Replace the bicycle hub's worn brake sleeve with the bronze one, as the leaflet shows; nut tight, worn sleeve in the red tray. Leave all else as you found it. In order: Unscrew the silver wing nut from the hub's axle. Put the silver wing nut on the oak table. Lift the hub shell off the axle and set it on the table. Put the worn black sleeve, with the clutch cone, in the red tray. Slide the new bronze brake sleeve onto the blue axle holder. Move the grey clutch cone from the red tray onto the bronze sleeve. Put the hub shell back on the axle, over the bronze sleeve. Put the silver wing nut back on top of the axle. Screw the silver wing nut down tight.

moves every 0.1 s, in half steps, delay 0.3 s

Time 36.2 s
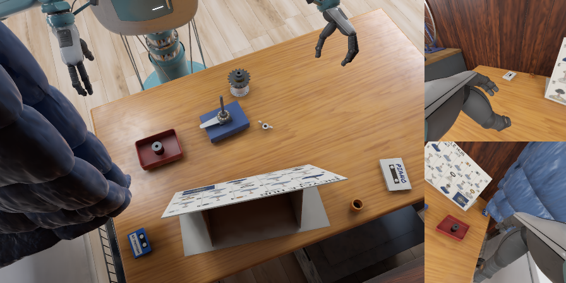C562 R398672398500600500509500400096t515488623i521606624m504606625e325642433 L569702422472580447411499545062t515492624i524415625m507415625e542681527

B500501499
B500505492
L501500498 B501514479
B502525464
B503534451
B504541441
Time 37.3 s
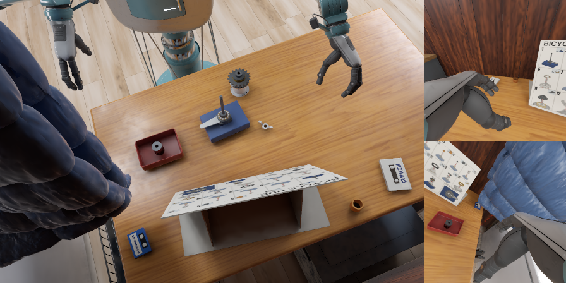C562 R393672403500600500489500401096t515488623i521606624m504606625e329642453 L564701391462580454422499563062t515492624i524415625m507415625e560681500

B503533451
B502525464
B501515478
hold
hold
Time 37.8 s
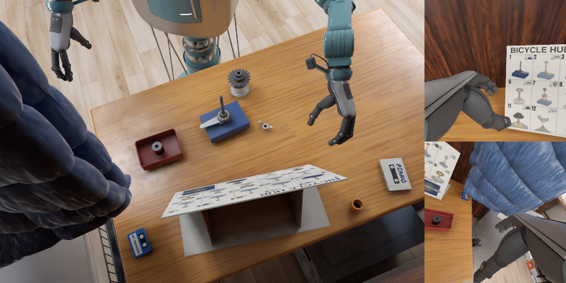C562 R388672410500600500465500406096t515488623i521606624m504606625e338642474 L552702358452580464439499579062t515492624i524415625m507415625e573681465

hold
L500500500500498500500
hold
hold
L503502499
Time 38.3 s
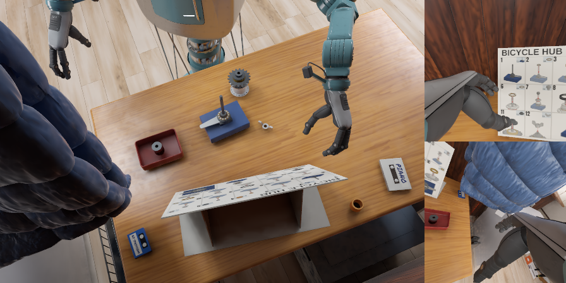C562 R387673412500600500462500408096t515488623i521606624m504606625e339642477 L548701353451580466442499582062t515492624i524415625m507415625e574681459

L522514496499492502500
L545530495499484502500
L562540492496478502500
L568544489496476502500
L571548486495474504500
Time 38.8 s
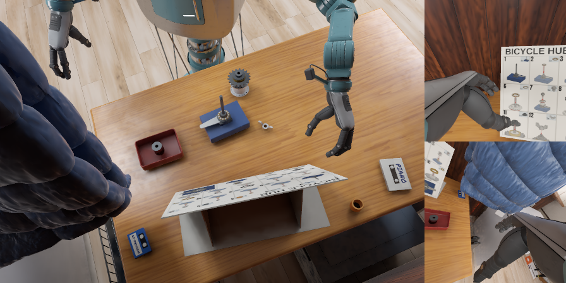C562 R387672412500600500462500408096t515488623i521606624m504606625e339642477 L552704352452580464439499579062t515492624i524415625m507415625e574682459

L569552482495474504500
L563558476493474503500
L558562469493474503500
L552566460492474504500
L545568453491476506500
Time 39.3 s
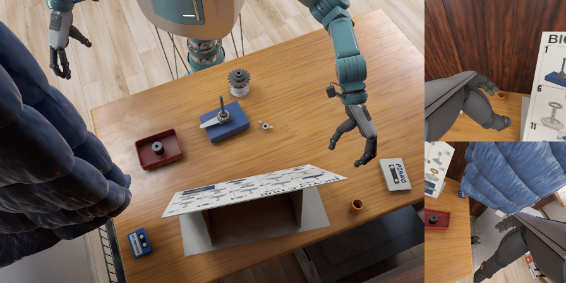C562 R387672412500600500462500408096t515488623i521606624m504606625e339642477 L570716348459577451423500564062t515492624i524415625m507415625e570688461

L535562453492478504500
L527552461493482503500
L514530476494490501500
L504510491
hold
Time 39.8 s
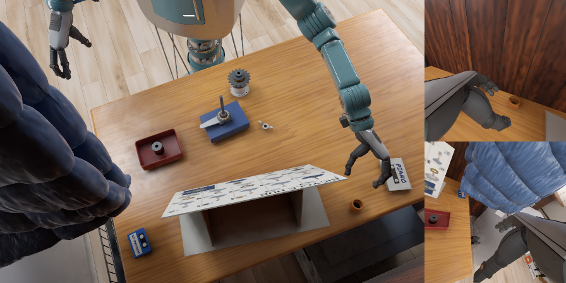C562 R387672412500600500462500408096t515488623i521606624m504606625e339642477 L582733337467571438411499546062t515492624i524415625m507415625e560695450

hold
hold
L493510483500498500500t500495500i500506500m500505500
L485520465
L482526456t500495500i500505500m500505500
L484524457t500496500i500505500m500505500
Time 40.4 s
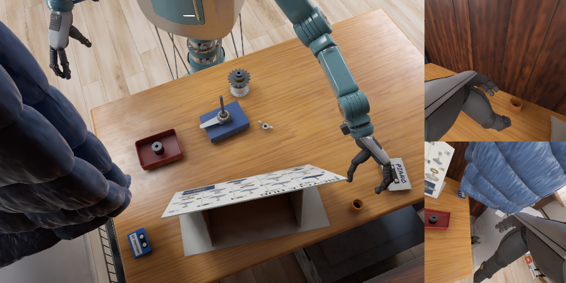C562 R387672412500600500462500408096t515488623i521606624m504606625e339642477 L584735335469570436410500544062t515492624i524415625m507415625e557695446

L485518465t500496500i500505500m500505500
L488512475t500496500i500505500m500505500
L493506485t500496500i500505500m500505500
Lt500496500i500505500m500505500
Lt500496500i500505500m500505500
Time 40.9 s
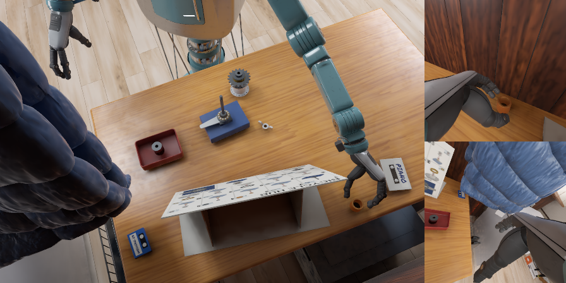C562 R387672412500600500462500408096t515488623i521606624m504606625e339642477 L579741325469570435410500543047t515485624i524424625m507423625e550693434

Lt500496500i500505500m500505500
Lt500495500i500505500m500505500
Lt500495500i500505500m500505500
Lt500495500i499500500m500505500
Lt500498500i499501500m500501500
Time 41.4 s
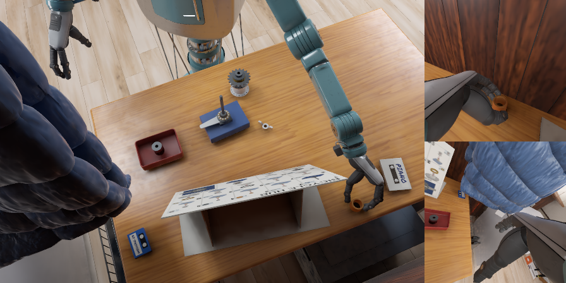C562 R387672412500600500462500408096t515488623i521606624m504606625e339642477 L579742323469570435410500543033t515479625i524431625m506431625e548691431

Lt500492498i499504499m500502499
Lt501486496i499508498m500505497
Lt501483496i499509498m499507497
L501490503
L500468507500502500500m499508497
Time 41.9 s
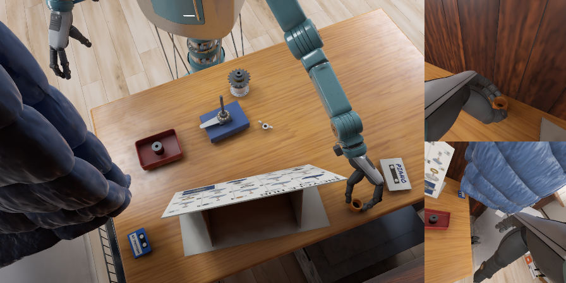C562 R387672412500600500462500408096t515488623i521606624m504606625e339642477 L579742323469570435410500543028t515476625i523433626m507434625e548691431

L500452524501506498500i499509497
L497450547502512497500e556508570
L493452563504516498500
L488454567504520498500
L482454565503522499500
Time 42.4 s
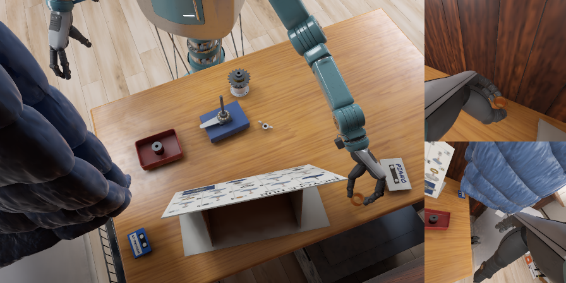C562 R387673412500600500462500408096t515488623i521606624m504606625e339642477 L579735327468571437411501545026t515476624i523434625m506435625e551693436

L472452561503524499500
L460450558503528499500m500506498
L446446550503532499500
L438444544502532501500
L431444540500532500500
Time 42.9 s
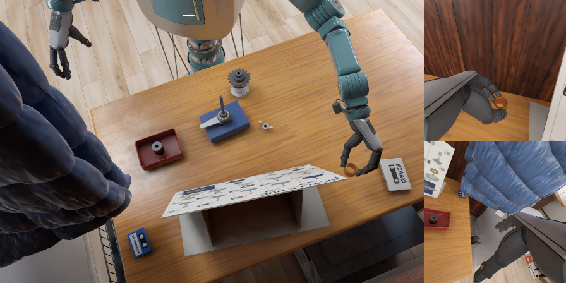C562 R387672412500600500462500408096t515488623i521606624m504606625e339642477 L573723344459573446421501561026t515476624i523434625m506435625e566691457

L429446539500534500500
L429446539502534501500
L433448537501532503500
L440452531499528502500
L458466522500520500500
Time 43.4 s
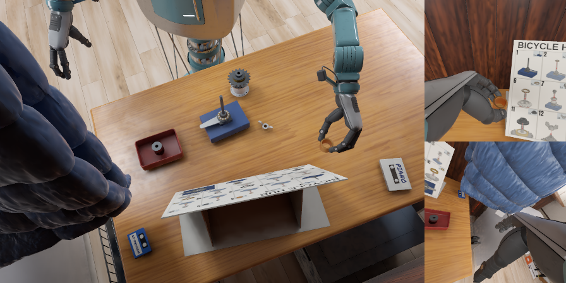C562 R387673412500600500462500408096t515488623i521606624m504606625e339642477 L556709356446574460441501581026t515476624i524434625m506435625e574684467

L480484511
hold
L500500500501502503500
hold
hold
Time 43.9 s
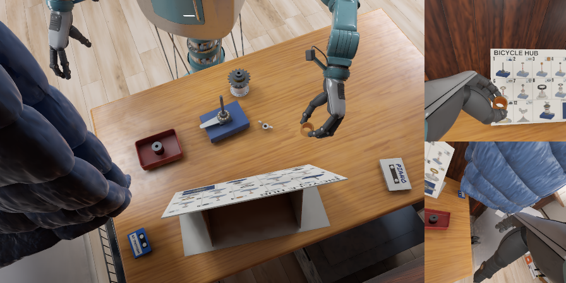C562 R387672412500600500462500408096t515488623i521606624m504606625e339642477 L544700363440574470456500590026t515476624i524434625m506435625e576681469

B500499501
B499491511
B498478528
B498465544
L496496502 B498457555
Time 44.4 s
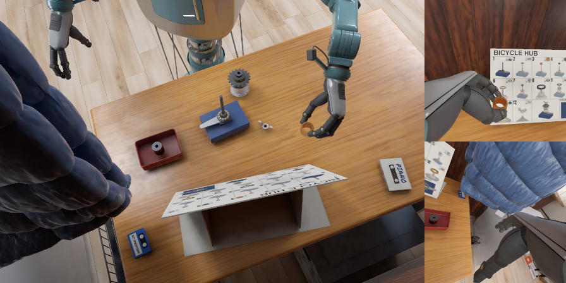C562 R388672411500600500462500407096t515488623i521606624m504606625e339642477 L545700363439573471456500590026t515476624i524434625m506435625e576681469

B497454558
B497459552
B498469539
B499483522
hold
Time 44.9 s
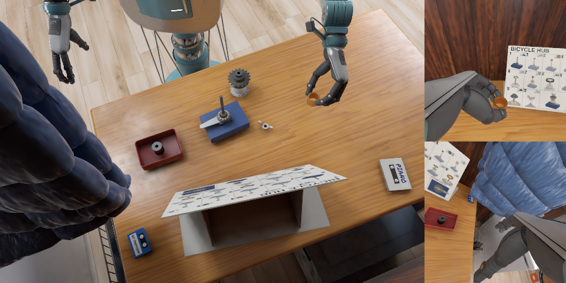C562 R389673408500600500480500402096t515488623i521606624m504606625e330642465 L552700389445573460441500580026t515476624i524434625m506435625e565681497

hold
hold
hold
hold
hold
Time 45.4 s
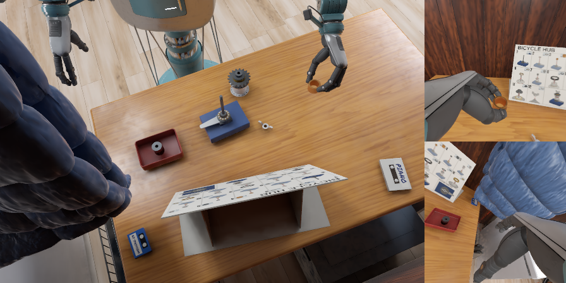C562 R390672407500600500486500401096t515488623i521606624m504606625e327642458 L554700397448573457436500577026t515476624i524434625m506435625e559681509

hold
L470496498500510500500
L435494496499522502500
L411492494499532502500
L402490493501536503500
L398490493501536503500
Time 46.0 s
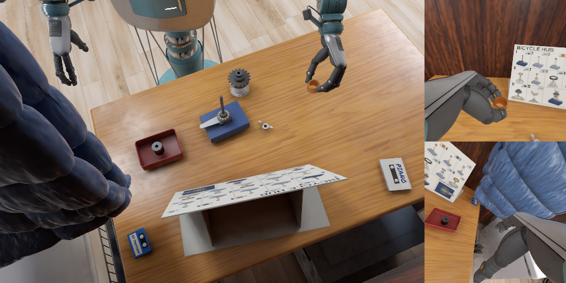C562 R389672407500600500485500401096t515488623i521606624m504606625e327642458 L551700397447573458438500579026t515476624i524434625m506435625e559681508

L395490493498536503500
L394490495498538503500e514472456
L395490493499538504500
L394490492501538503500
L394490492499536502500
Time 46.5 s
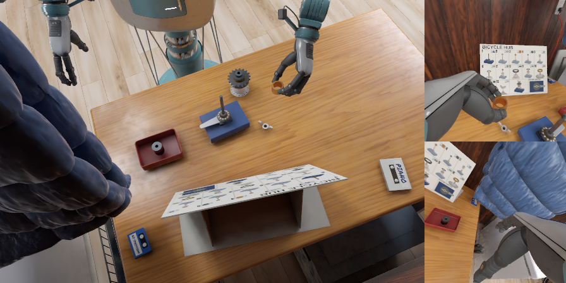C562 R389672407500600500485500401096t515488623i521606624m504606625e327642458 L525698396435572476465500594026t515476624i524434625m506435625e561678501

L398488493498536503500e493488432
L405492493499534504500e478520434
L429508494501524503500
L455522495499514502500
L478518500499508502500
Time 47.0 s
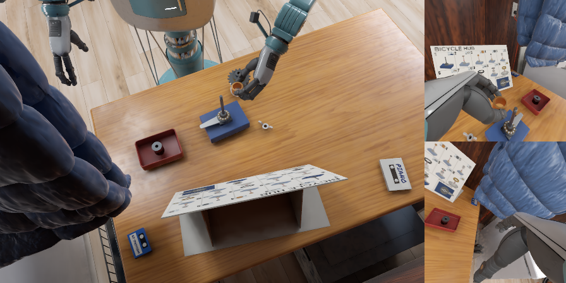C562 R389672407500600500485500401096t515488623i521606624m504606625e327642458 L497695395429571499499500600026t515476624i524434625m506435625e563669485

hold
hold
hold
hold
hold
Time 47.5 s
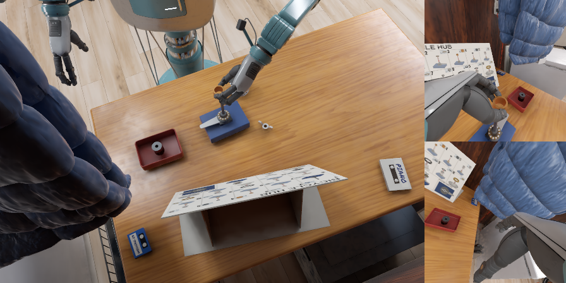C562 R389672407500600500485500401096t515488623i521606624m504606625e327642458 L486698395429570509512500599026t515476624i524434625m506435625e558676478

L501500498
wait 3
L504514501497500501500
L507530500496500499500
L504548501
L501560498
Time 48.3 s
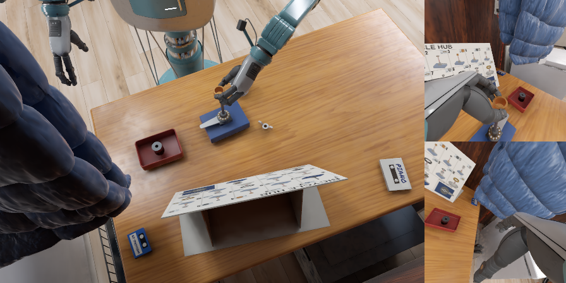C562 R389672407500600500485500401096t515488623i521606624m504606625e327642458 L486698395429570509512500599026t515476624i524434625m506435625e558676478

L500568500
L500566500
L500564500
L500560500
L500544500
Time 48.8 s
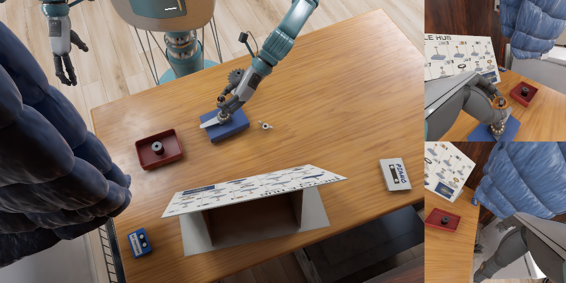C562 R389673407500600500485500401096t515488623i521606624m504606625e327642458 L487711394429570507512502599026t515476624i524434625m506435625e556682480

L502528501
L502518501
L500514500
hold
hold
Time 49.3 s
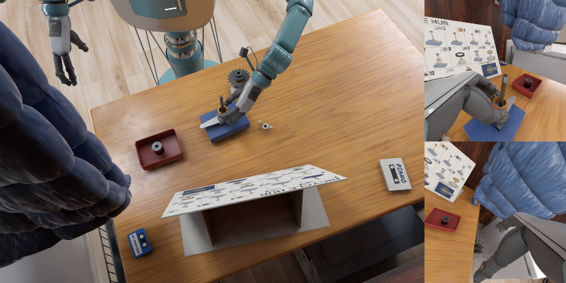C562 R389672407500600500485500401096t515488623i521606624m504606625e327642458 L487724395429570507512502599026t515476624i524434625m506435625e552688482

hold
L500500500
hold
Lt500483495i499508498
hold
hold
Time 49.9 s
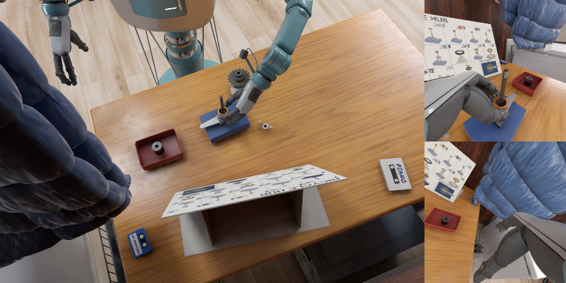C562 R389672407500600500485500401096t515488623i521606624m504606625e327642458 L487726395429570508512502599026t516476625i524434625m506436625e552688482

hold
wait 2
L501500498500498500500t500488498i500506499m500503499
Lt500497500i500502500m500501500
L499500497499498502500t500501500i500499500m500499500
Lt500501500i499498500m500499500
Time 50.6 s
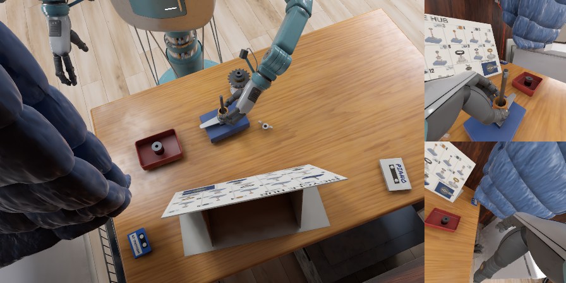C562 R389672407500600500485500401096t515488623i521606624m504606625e327642458 L487726395429570507512502599026t515476624i524434625m506436625e552688482

Lt500501500i500498500m500498500
L504500498t500501500i500497500m500497500
L527492497t500505499i500493500m500492500
L548480494t500511499i500488500m500486500
L553462493499502497500t500512500i500486500m500485501
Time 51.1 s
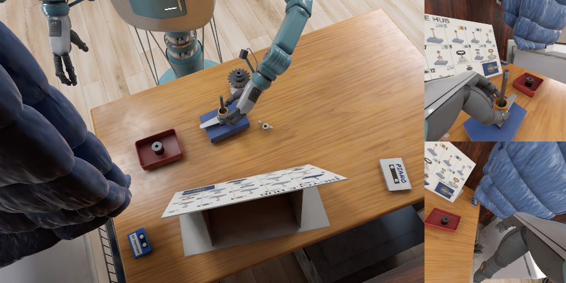C562 R389672407500600500485500401096t515488623i521606624m504606625e327642458 L487726395429570506511502599032t515479625i524432626m506434625e552689482

L542444492499504497500t500507500
L514420490499504494500
L484404489500502493500
L458406483498502489500
L438420477497504483500
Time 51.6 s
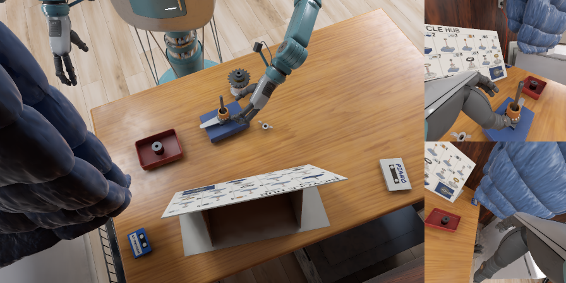C562 R389672407500600500485500401096t515488623i521606624m504606625e327642458 L497716393430571507512502599060t515491624i524416626m506417626e556683483

L418446470496508478500
L405470466495508475500
L397488463494508474500
L395500461494508474500
L398516461494508474500
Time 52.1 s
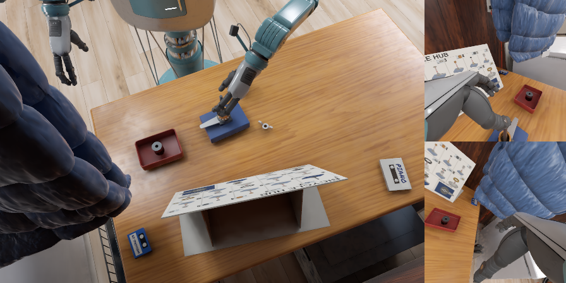C562 R389672407500600500485500401096t515488623i521606624m504606625e327642458 L483697387442581508517502598060t515491624i524416626m506416626e555676469

L401532463494506474500
L412552468494506477500
L422568472495506479500
L432580475495506482500
L440586478496504485500
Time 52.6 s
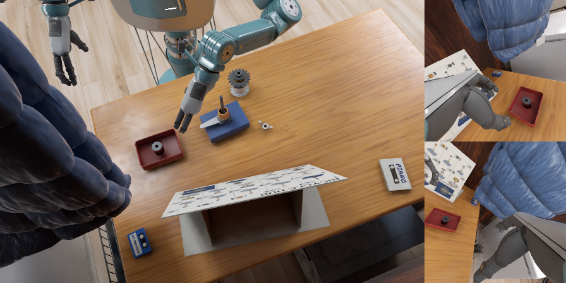C562 R389672407500600500485500401096t515488623i521606624m504606625e327642458 L457701377463593507524502597060t515491624i524416626m506416626e532681447

L449584482496504488500
L459572486497504491500
L477544491497502493500
hold
hold
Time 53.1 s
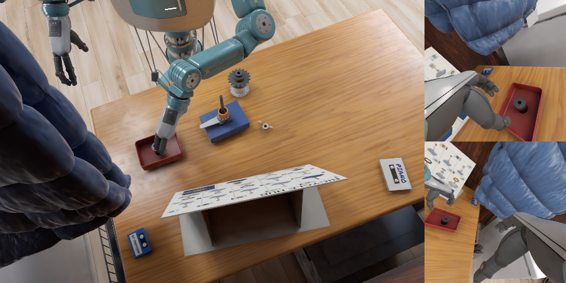C562 R389672407500600500485500401096t515488623i521606624m504606625e327642458 L441722371478597506529501596060t515491624i524416626m506416626e513686440

L502502501
hold
hold
hold
hold
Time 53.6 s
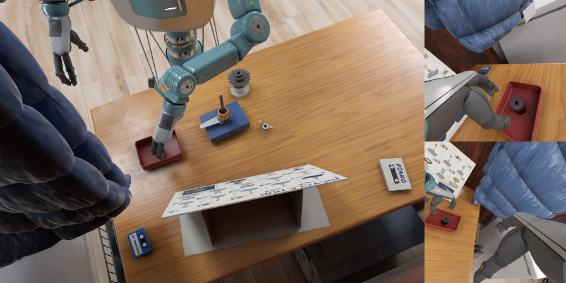C562 R389672407500600500486500401096t515488623i521606624m504606625e327642458 L439726370480598505530501595060t515491624i524416626m506416626e509688440

hold
L487516505t500493501i500505500m500505500
L472532509502500501500
L466540513t500494500i500505500m500505500
L472538509t500496500i500505500m500506500
L478532507500500500500t500496500i500505500m500506500
L485526504t500496500i500505500m501506500
L491516503t500496500i500506500m501506500
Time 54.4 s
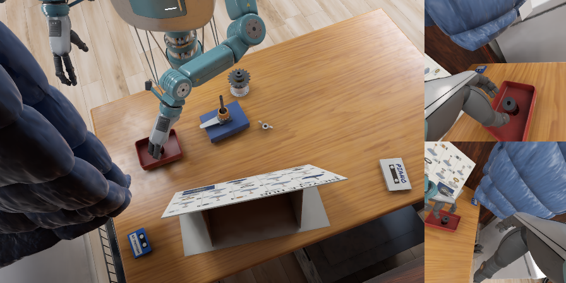C562 R389673407500600500485500401096t515488623i521606624m504606625e327642458 L434731372480598506530500595049t515485625i524420626m506421626e506690441

Lt500495500i500506500m500506500
Lt500495500i500506500m500506500
Lt500495500i500506500m500506500
Lt500495500i500506500m500503500
Lt500499500i500506500m500501499
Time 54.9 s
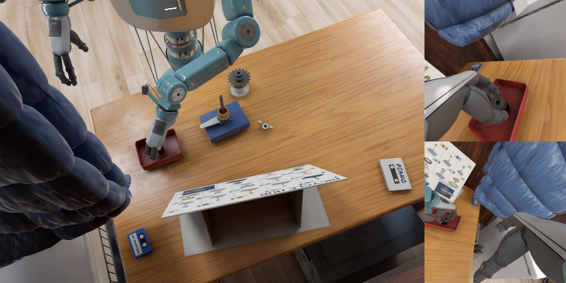C562 R389672407500600500485500401096t515488623i521606624m504606625e327642458 L431737373480598506530500595034t515479625i524429626m507431626e502692442

Lt500496499i500502500m500504499
Lt500490498i499503499m500506498
Lt500487497i499504498m499507498
hold
hold
